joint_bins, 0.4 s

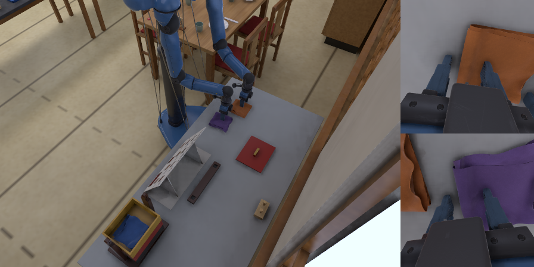R joints -17 -2 90 -2 -89 9, 407 -124 14, 0 -4 -100, 14 -99 4, 52. L joints -22 10 76 2 -85 22, 461 51 13, 0 -4 -100, 0 -100 4, 50. Torso joints 784. Base. Camera 947 -1230 1531, -32 48 -82, 83 55 0

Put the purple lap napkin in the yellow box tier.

128 128 126 128 130 127 140 128 129 126 128 130 128 137 128 128 128 128
